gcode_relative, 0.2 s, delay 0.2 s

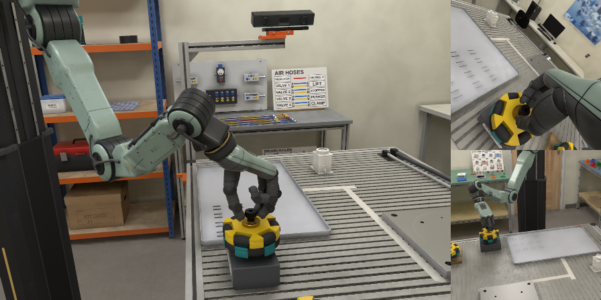R 623 -262 151, 0 -1 -100, 85 53 0, 28, tips 20 33 148, 31 80 150, 8 79 150, -13 48 80. Base. Camera 687 -980 517, -15 94 -30, 99 14 -4

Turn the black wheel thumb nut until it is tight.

G91 G1 X-0.8 Y0.4 Z0.0 A0.1 B-0.1 C0.3 S27.2
